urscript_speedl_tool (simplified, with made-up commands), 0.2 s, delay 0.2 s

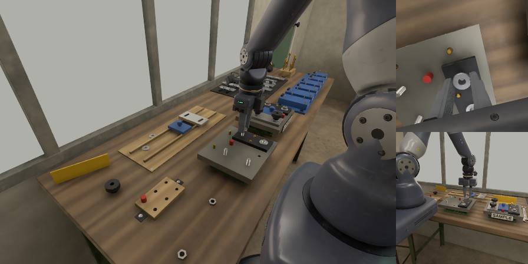R 158 344 571, 0 100 0, 59 0 81, 26. Base. Camera 438, 1 54 84, 100 -2 0

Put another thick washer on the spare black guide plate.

speedl(in_tool([-0.001, 0.000, 0.028, 0.00, 0.00, 0.00]), a=5)
rq_move(252)
set_base([0.000, 0.000, 0.00])
